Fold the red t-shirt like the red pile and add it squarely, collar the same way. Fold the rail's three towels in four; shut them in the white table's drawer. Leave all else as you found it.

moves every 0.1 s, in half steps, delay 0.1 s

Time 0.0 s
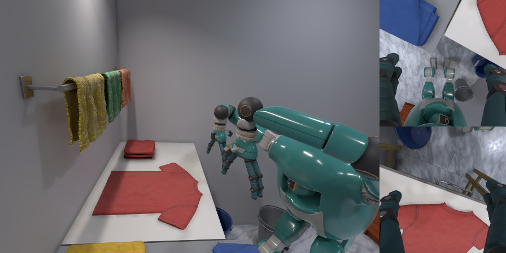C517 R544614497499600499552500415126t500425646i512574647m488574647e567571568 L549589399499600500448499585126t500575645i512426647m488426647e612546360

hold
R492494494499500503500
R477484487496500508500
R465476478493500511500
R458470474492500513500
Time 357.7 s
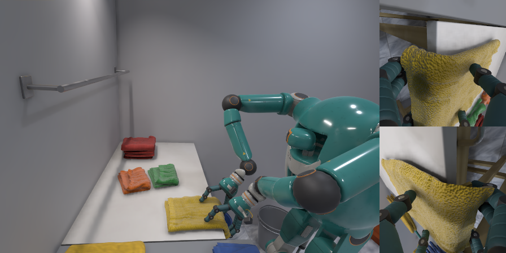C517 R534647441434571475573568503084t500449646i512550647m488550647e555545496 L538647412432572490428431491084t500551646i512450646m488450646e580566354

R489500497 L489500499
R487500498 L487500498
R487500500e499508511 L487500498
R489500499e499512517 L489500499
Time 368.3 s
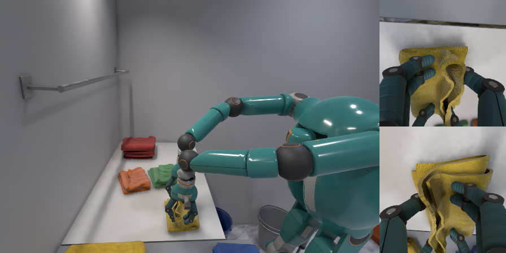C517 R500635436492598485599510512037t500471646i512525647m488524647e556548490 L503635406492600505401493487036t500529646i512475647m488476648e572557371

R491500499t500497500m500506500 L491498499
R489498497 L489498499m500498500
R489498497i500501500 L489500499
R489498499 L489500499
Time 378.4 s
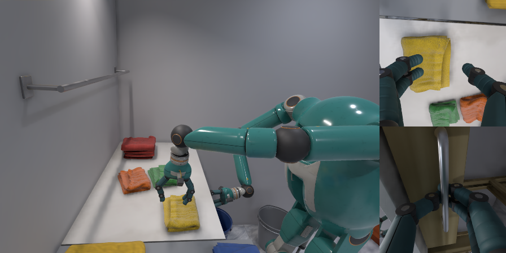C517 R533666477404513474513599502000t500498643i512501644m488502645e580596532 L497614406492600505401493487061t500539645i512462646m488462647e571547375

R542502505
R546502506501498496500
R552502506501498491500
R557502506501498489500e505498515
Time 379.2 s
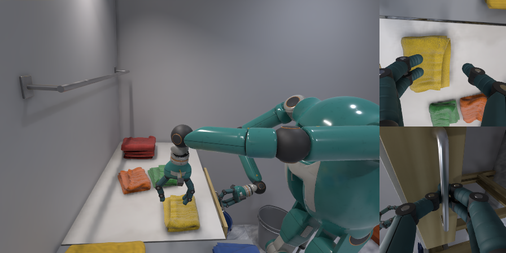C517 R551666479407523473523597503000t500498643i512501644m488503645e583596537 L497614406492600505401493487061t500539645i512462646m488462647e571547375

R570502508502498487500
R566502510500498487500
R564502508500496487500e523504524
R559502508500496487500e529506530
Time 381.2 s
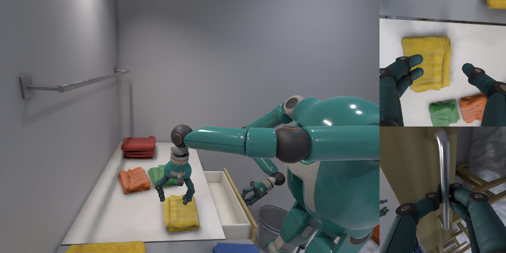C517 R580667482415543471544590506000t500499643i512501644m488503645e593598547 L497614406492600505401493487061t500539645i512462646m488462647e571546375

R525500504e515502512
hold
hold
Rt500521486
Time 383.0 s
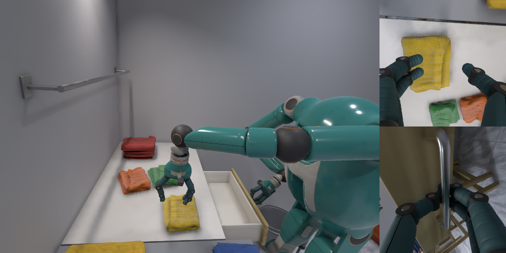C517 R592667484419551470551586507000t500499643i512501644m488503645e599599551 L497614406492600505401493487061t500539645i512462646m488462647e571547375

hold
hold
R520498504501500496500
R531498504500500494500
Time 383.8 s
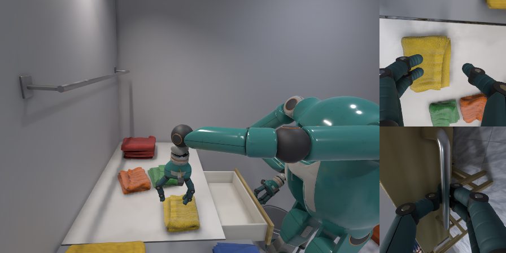C517 R597668484422554470555583507000t500499643i512501644m488502645e601600552 L497614406492600505401493487061t500539645i512462646m488462647e571546375

hold
R520498504499498496500
R529498505
R534498506501500496500
R534498506
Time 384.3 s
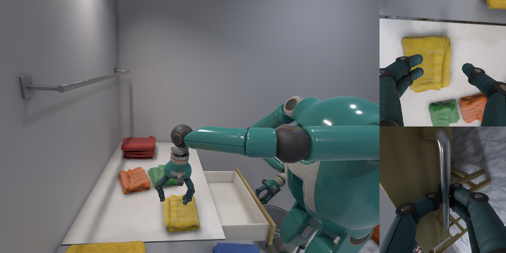C517 R599668485422555469556583507000t500499643i512501644m488503645e603600553 L497614406492600505401493487061t500539645i512462646m488462647e571546375

hold
R525498504i500484491
hold
hold
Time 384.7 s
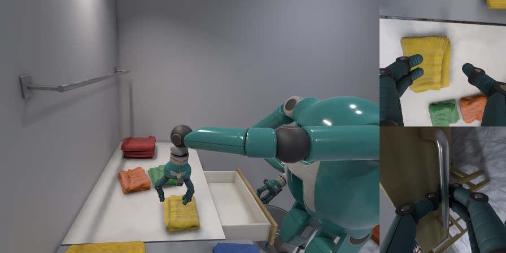C517 R601668485422555470556583507000t500498643i512501644m488503646e604601553 L497614406492600505401493487061t500539645i512462646m488462647e571547375

R513498502t500512493i500492496m500490495
R504498501t500501500i500499500m500499500
R503498501t500498500i500501500m500502500
Rt500498500i500502500m500503500
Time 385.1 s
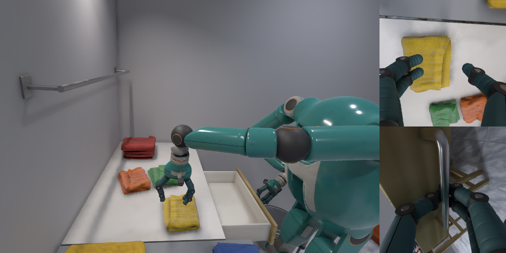C517 R601668485423556470557582508000t500496644i512502645m488504646e603600553 L497614406492600505401493487061t500539645i512462646m488462647e571547375

Rt500497499i500503499m500503499
Rt500492500i500508500m500508499
Rt500483501i500517501m500519499
R503498501t500478502i500522502m500525500
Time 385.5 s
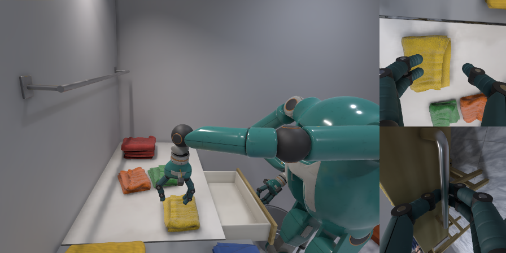C517 R601667485423556470557582507001t500491644i512507645m488510646e603600553 L497614406492600505401493487061t500539645i512462646m488462647e571546375

R517492507i500518501m500517501e523498518
R532484513i500511501m500508501e541498529
R534476514t500496500e533496525
R527472512499498503500e521492518
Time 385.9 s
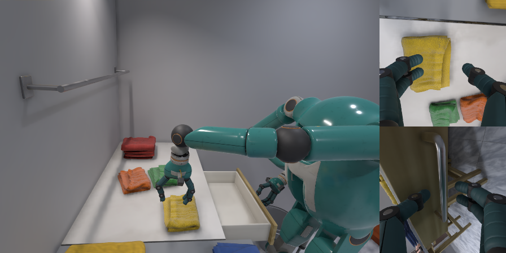C517 R605665487423556470557582508040t500471646i512527647m488529646e608600557 L497614406492600505401493487061t500539645i512462646m488462647e571546375

R516470510494494508500i500501500e521486525
R509466508490488514500i500501500e523478530
R503458508488486521500e514472531
R499452509488484521500e513464532
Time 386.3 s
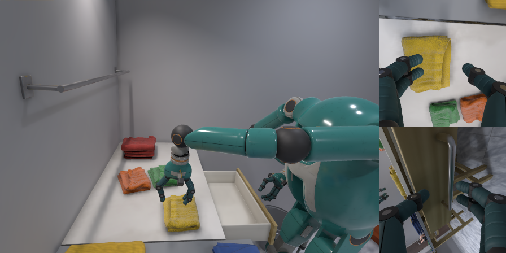C517 R609657489421549462550586507042t500470646i512528647m488529647e613597562 L497614406492600505401493487061t500539645i512462646m488462647e571547374

R494444508489484518500e510454537
R487438506490486514500e499450534
R477436499492488509500
R468440492495490504500
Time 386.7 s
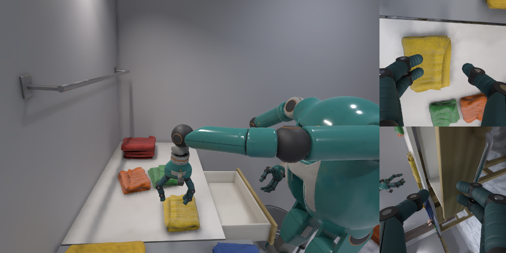C517 R607644490421536450539592505042t500470645i512529647m488529647e614587569 L497614406492600505401493487061t500539645i512462646m488462647e571546375

R462456487499494496500
R459476484501498491500
R458486480501500491500
R457490478501500491500e466484492
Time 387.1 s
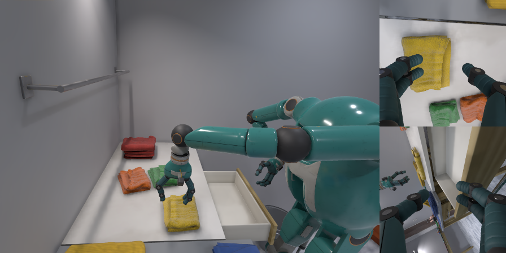C517 R598636487424538447542591506042t500470645i512529647m488529647e609577573 L497614406492600505401493487061t500539645i512462646m488462647e571546374

R459494478501502489500e465486489
R463496478501502491500
R477498487501500496500
hold
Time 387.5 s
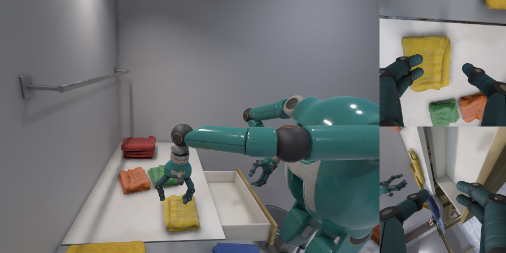C517 R590634482426543448548588506042t500470645i512529647m488529647e602574571 L497613406492600505401493487061t500539645i512462646m488462647e571546375

hold
hold
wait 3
R500502500
hold
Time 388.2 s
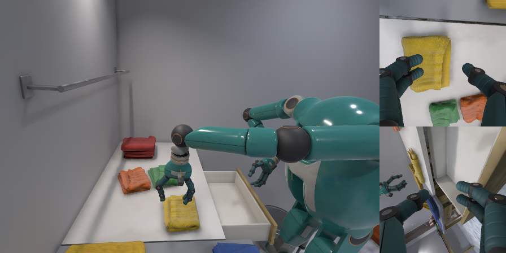C517 R590635482427544448548588506042t500470645i512529647m488529647e602574570 L497614406492600505401493487061t500539645i512462646m488462647e571546375

hold
hold
R479500492501500497500t500499500i500501500 L516500503501500502500t500495500i500505500m500505500
R457500485 L531502504501500504500
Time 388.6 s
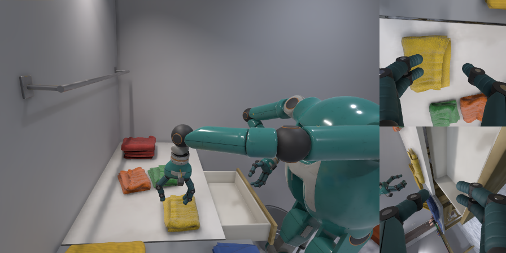C517 R589635482427544448548587506042t500470645i512529647m488529647e602574570 L498614406492600505401493487060t500539645i512462646m488462647e571546375

R447498480501502497500 L541502503499500504500t500495500i500505500m500505500
R447498480503502495500 L544504506499500504500t500495500i500505500m500505500
R444496476503502495500e460486482 L547504508500500506500t500498500i500502500m500502500
R440494471502502493500e454484475 L551506506499500504500t500491499i500507499m500507499
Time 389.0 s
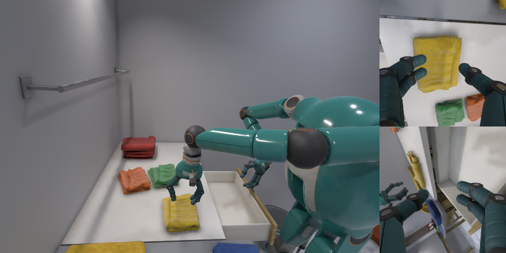C517 R577634477427547449551586507043t500469646i512529647m488529647e596571568 L507614407488599505401489487048t500533645i512468646m488468647e573544363

R436492466503502489500e448476469 L550510505499500504500t500497500i500502500m500502500
R432486459504504482500 L546510506500500506500t500491498i500507499m500507499
R430480454508504474500 L542514507501500508500t500503501i500499501m500499501e512488473
R427476452511506471500 L538514506500500506500e510490480
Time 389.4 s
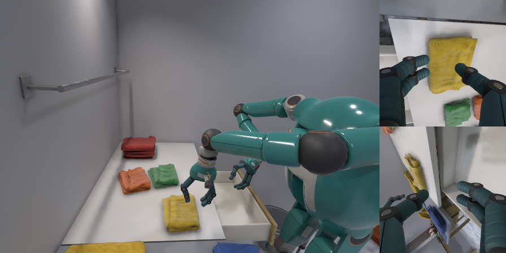C517 R563632469432556452560580508043t500469646i512530647m488529647e584566561 L517616409483598505402484487036t500526644i512473646m488473646e576542353

R427476451511506469500 L531514504499500504500t500505501m500497500
R431478451512506467500 L523520501499500504500
R437480456514508466500 L517524501
R443486460515508468500 L513528502
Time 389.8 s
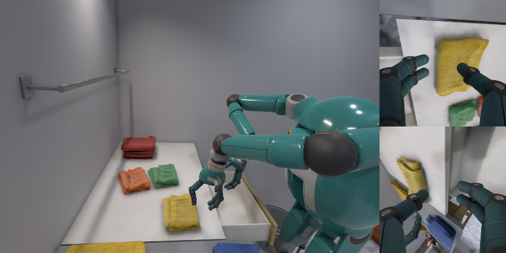C517 R548627458445574460577563511043t500469646i512530647m488529647e570551548 L523620410479598504403479487044t500531645i512471647m488470646e578541349

R451490466515508468500 L509532503
R458492468515508470500 L507530502
R461492471516506472500 L504518501
R463494472515506474500
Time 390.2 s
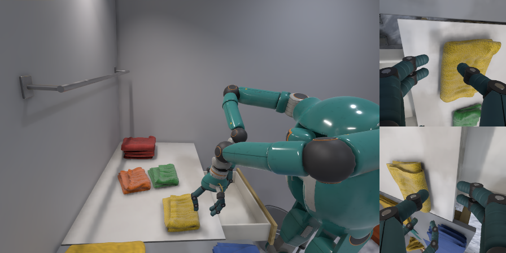C517 R537625450462588472590543512043t500469646i512530647m488529647e562537533 L525627410479598504403479487044t500531645i512471647m488470646e578545349

R464496474513506477500
R465498476511506477500
R465500476509504482500
R465502476506504487500e490506457
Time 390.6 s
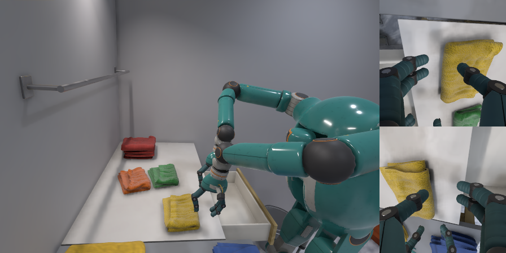C517 R529624444477596482596525512043t500469646i512530647m488529647e558532520 L525627410479598504403479487044t500531645i512471647m488470646e578545349

R465512476504502492500e491514461
R465518476e493522466
R479514486e496516482
R492506496e499504496
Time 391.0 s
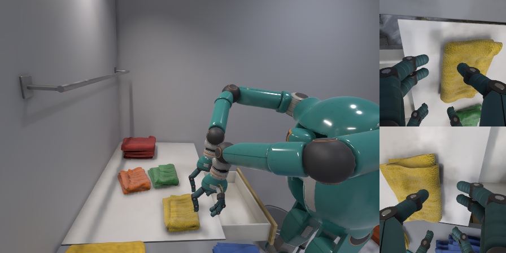C517 R522627439482597484597520511043t500469646i512530647m488529647e556535511 L525627410479598504403479487044t500531645i512471647m488470646e578545349

hold
hold
hold
hold
R500506500 L500508500
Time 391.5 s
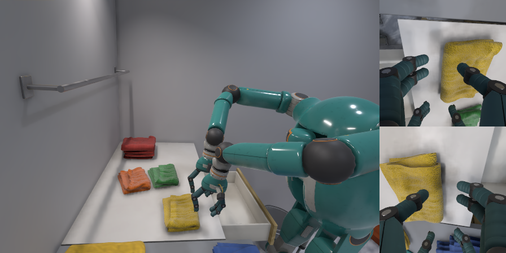C517 R522627439481597484597521511043t500469646i512530647m488529647e556536510 L525626410479598504403479487044t500531645i512471647m488470646e578545349

R498512501499500498500 L500514500
R498518501 L497518499499500498500
R497518499 L497518499
R497518499499500498500 L497520499
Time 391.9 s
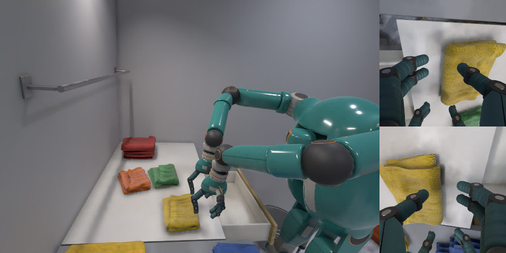C517 R522629439482597484597520511043t500469646i512530647m488529647e556537510 L525629410479598504403480487044t500531645i512471647m488470646e578547350

R495520497 L496522499501500497500
R492522496501500497500 L491522499
R487520498501500497500 L487520498499500498500
R485518499 L484520497499500498500
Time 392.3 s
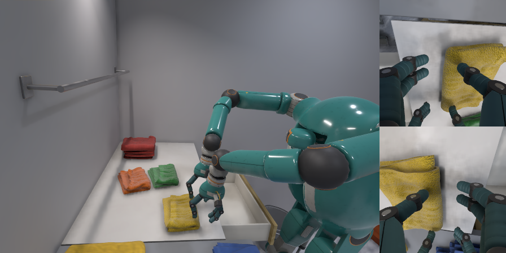C517 R520634438484597484598518511043t500469646i512530647m488529647e555541508 L524634410481598504403481487044t500531645i512471647m488470646e577550351

R485518499499500498500 L485520499
R487516498 L485516499
R487514498 L487514498
R489514499 L489512499
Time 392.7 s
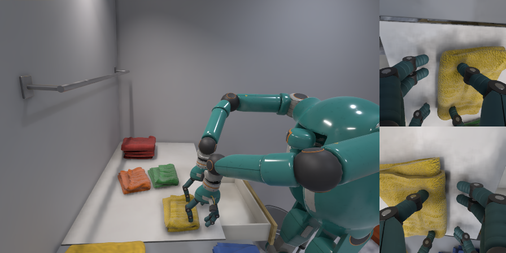C517 R517638438485598484598517511043t500469645i512530647m488529647e555545506 L521638409482598504402482487044t500531645i512471647m488470646e577553354

R491512499 L492510501
Rt500499500 L496506499
hold
Rt500498500
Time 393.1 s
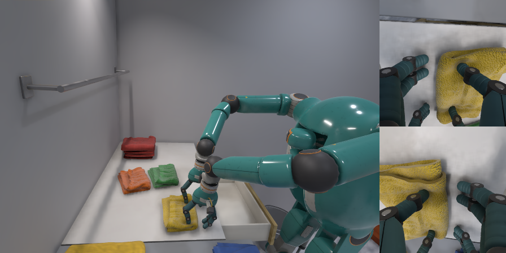C517 R515639438485598484598517511043t500470645i512530646m488529647e555547505 L519640409482598504402482487043t500531645i512471647m488470646e576554355

hold
Rt500503500i500496500m500496500 L497502499t500496500i500505499m500504500
R496506501499500504500t500504500m500495500 L496502499501500502500
R494506500500500506500i500496500m500495500 L494502500499500504500t500496500i500505500m500504500
R492506501500500506500t500504501i500496501m500495500 L496502499499498504500t500496500i500504500m500504500
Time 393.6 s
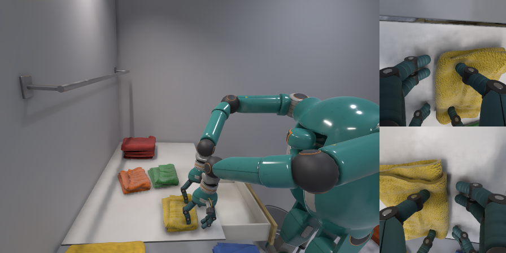C517 R515639438483597484598518511038t500472645i512527646m488526647e555547505 L518640409480598504403481487037t500528645i512474646m488473646e576555355

R494506500500500506500t500504501i500496501m500495500 L496502499499500504500t500496500i500504500m500504500
R494506500498500507500t500504501m500495500 L493502498500500506500t500496500i500505500m500504500
R494506500498500507500t500505500i500496501m500495500e501494497 L493502498500500506500t500496500i500504500m500504500
R492506501499500509500t500505500i500496501m500495500 L493502498498500507500t500496500i500504500m500504500
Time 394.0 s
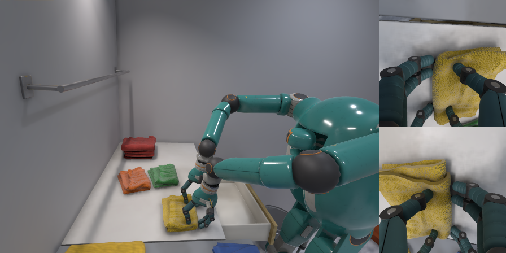C517 R514639438479596483597523511027t500477646i512522646m488520647e555547505 L517640409476597504404476487028t500524645i512479646m488477646e577554354

R494506500499500509500t500505500i500496501m500495500 L493502498499500509500t500496500i500505500m500504500
R494506502499502511500t500505500i500496500m500495500 L496504499499500511500t500496500m500504500
R494506502500502513500t500505500i500496500m500495500 L493502498497498511500i500505500m500504500
R492508503499502515500t500505500i500496500m500494500 L493502498498498513500t500496500i500505500m500504500
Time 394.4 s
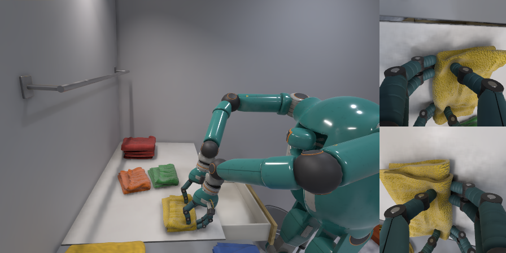C517 R513639437472594483595530510018t500482646i512518646m488516647e555545505 L516640409469595503406469487021t500520645i512483647m488481646e577554354

R492506501499500515500t500503499i500496500m500493499 L494502500499500515500t500496500i500505500m500505500
R492506501498500513500t500501499i500496500m500493499 L493502498499500515500t500495500i500506500m500505500e499496496
R494506502497502511500m500492499 L493502498497500511500t500495500i500506500m500505500
Ri500496500m500493499 L494500500498500507500t500499500i500506500m500505500
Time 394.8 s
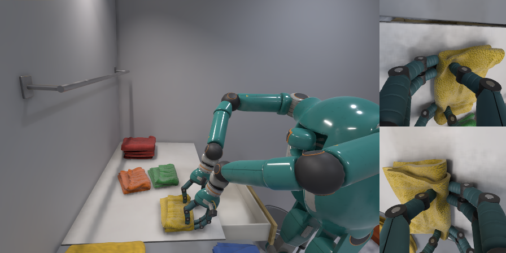C517 R511639437462591482591540509015t500481646i512515646m488512648e555544505 L515640408459591501409459487016t500519646i512487647m488484647e577554353

R496504501501500504500t500502499m500492499 L496500499i500507499m500506500
Ri500496501m500492499 Li500508499m500506500
R498502501500500500500m500492498 Lt500498499i500508499m500506500
Rt500503499i500496500m500491498 Li500508499m500507499
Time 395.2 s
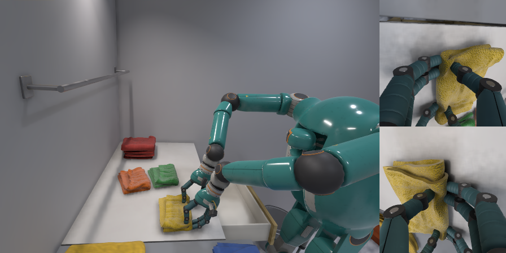C517 R511640437460590482590542509014t500479646i512512647m488508648e555545505 L515640408457590501410457488014t500521647i512492648m488489647e577554353

Rt500503499i500494500 Li500508499m500507499
Rt500503499 Lm500507499
Rt500503499i500494499m500496498 Lm500507499
R499504503t500503499i500493499 Lm500507499
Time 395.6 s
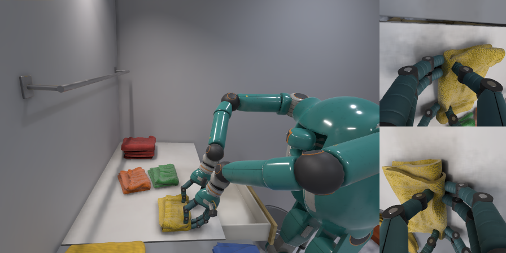C517 R511639437460590482590542509013t500477647i512509648m488505648e555545505 L515640408457590501410458488011t500522647i512495649m488494647e577554353

Ri500492499 Lt500488496i500511495m500507497
Rt500503499 Lt500479492i500516492m500512494
Rt500508497i500494497m500493497 Lt500473488i500520489m500516491
Rt500517494i500489494m500487494
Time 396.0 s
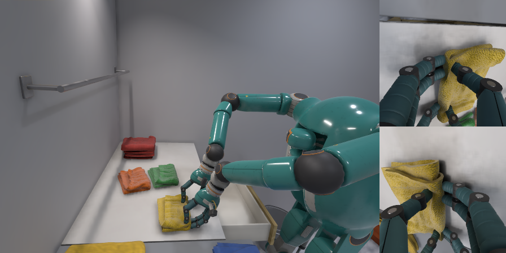C517 R511640437460590482590542509013t500476647i512506648m488505648e555545505 L514640408457590501410457488006t500520646i512497648m488497646e577554353

Rt500525490i500484491m500482491
Rt500524490i500483491m500482490
hold
Rt500521491
R500496500m500483491 L500498500
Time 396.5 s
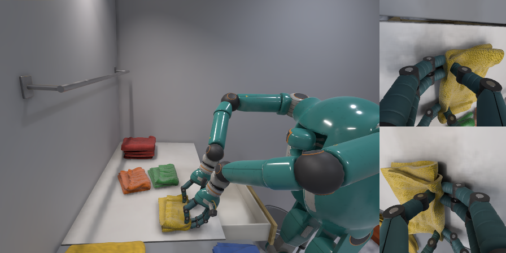C517 R511640437460590482590542509006t500481645i512505647m488502647e555545505 L514640408457590501410457488004t500519646i512497648m488498646e577554353

R501484502 L502486499
R503474503e501474504 L503474501
R505470503 L505470503t500477490
R508470504 L507468502
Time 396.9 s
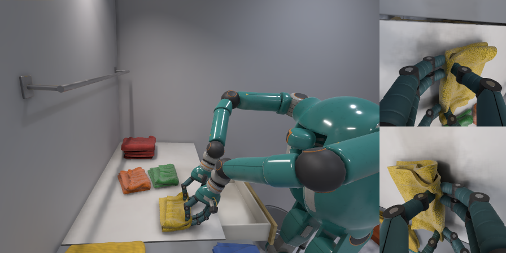C517 R511636438460590482590542509005t500481645i512503646m488502647e555542506 L515636409457590501410457488004t500519646i512497648m488498646e577552352

R511472507 L510472505
R511468509499500498500 L511468509501500497500
R515466512 L516466510
R521464514501500497500 L521464514499500498500
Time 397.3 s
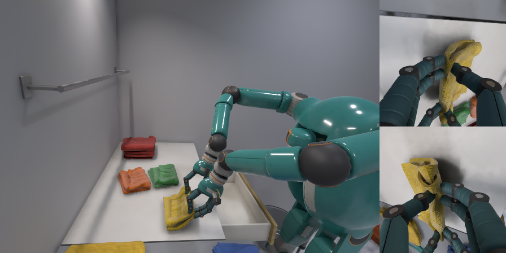C517 R514629439461590482591542509004t500481645i512503646m488502647e556536509 L517629410458591501410458487004t500519646i512497648m488498646e578548351

R527464518501500496500 L527466518499500496500
R532466521 L530466522
R535472524501500497500 L535470522501500497500
R537476528501500496500 L535474524501498496500
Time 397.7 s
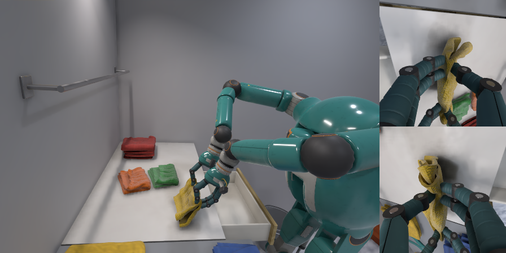C517 R520621443462591482591540509004t500481645i512503646m488502647e557530515 L524621415459591501409460488004t500519646i512497648m488498646e578543350

R538478532 L537480530501500496500e494482513
R539480536501500496500 L539482536501500496500
R540484537501500496500 L542484537501500496500
R540486537501500496500 L542486537501500496500
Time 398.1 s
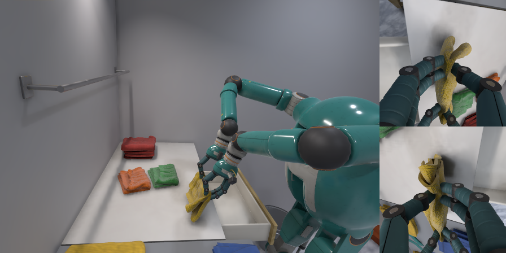C517 R529616450465592482592537509004t500481645i512503646m488502647e560525523 L532616422462593502408463487004t500519646i512497648m488498646e577539352

R544490536501500496500e518480534 L543490534501500496500
R542494532501500496500 L542494532501500496500
R539498529501500496500 L541498529
R538504525501500496500 L537504523499500496500
